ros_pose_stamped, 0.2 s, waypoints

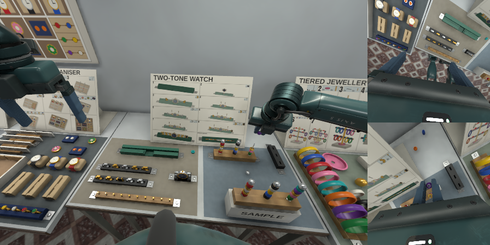R 470 -339 124, 37 -22 -90, -49 -87 1, 15. L 403 259 289, 1 0 -100, 0 -100 0, 110. Base. Camera 114 -10 492, 76 -9 -64, -11 -99 0
right_pose: {position: {x: 0.4699, y: -0.3393, z: 0.1238}, orientation: {x: 0.944, y: -0.244, z: 0.213, w: 0.060}}
right_gripper: {position: 0.0150}
left_pose: {position: {x: 0.4028, y: 0.2592, z: 0.2894}, orientation: {x: -1.000, y: 0.000, z: -0.003, w: 0.002}}
left_gripper: {position: 0.1100}
base: {forward: 0.0000, left: 0.0000, turn_left: 0.000}

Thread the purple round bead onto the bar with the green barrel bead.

right_pose: {position: {x: 0.4455, y: -0.3175, z: 0.1230}, orientation: {x: 0.945, y: -0.245, z: 0.209, w: 0.059}}
right_gripper: {position: 0.0110}
left_pose: {position: {x: 0.4029, y: 0.2592, z: 0.2893}, orientation: {x: -1.000, y: 0.000, z: -0.004, w: 0.002}}
base: {forward: -0.0002, left: 0.0001, turn_left: 0.000}
